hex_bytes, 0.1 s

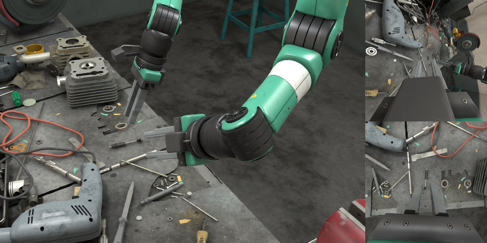R -117 631 867, -34 93 -14, -37 0 93, 20. L -50 528 633, -60 56 57, -13 -77 63, 26. Base. Camera 721, 1 60 80, 100 -1 0

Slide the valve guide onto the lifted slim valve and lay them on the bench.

done
